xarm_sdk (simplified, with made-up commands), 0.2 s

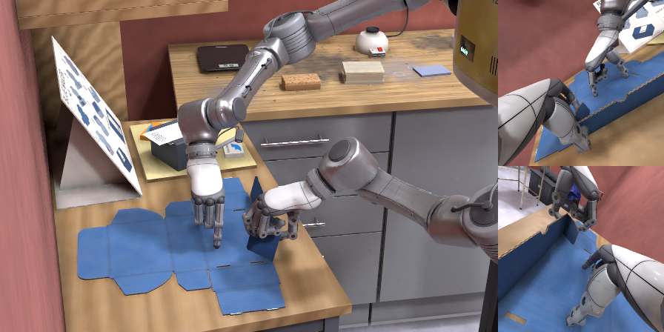R 687 -29 16, 1 0 -100, 13 99 0, 65, tips 10 -5 134, 16 106 135, 7 47 80, -11 44 71. L 603 86 49, 21 -12 -97, -97 9 -22, 21, tips 15 -25 122, 17 -76 123, 7 -47 80, -11 -44 71. Base. Camera 985 1333 911, -23 -85 -47, -96 27 -1
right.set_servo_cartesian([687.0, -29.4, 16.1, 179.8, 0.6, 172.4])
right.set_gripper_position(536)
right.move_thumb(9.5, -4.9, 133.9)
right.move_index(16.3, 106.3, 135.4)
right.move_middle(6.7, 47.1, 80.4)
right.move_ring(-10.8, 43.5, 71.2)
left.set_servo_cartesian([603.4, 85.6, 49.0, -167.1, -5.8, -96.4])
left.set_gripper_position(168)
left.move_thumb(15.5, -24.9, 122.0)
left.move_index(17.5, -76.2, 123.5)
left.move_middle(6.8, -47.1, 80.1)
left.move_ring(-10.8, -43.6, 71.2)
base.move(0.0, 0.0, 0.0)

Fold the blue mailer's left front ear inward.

right.set_servo_cartesian([684.2, -30.8, -5.9, 181.4, 0.0, 172.4])
right.set_gripper_position(415)
right.move_thumb(11.5, 6.7, 135.7)
right.move_index(18.2, 101.0, 136.9)
right.move_middle(6.8, 47.1, 80.5)
right.move_ring(-10.8, 42.9, 71.7)
left.set_servo_cartesian([599.6, 77.6, 46.4, -167.8, -2.8, -95.8])
left.set_gripper_position(135)
left.move_thumb(16.1, -28.1, 122.5)
left.move_index(16.8, -75.0, 123.5)
left.move_middle(6.8, -47.1, 80.2)
left.move_ring(-10.8, -43.5, 71.3)
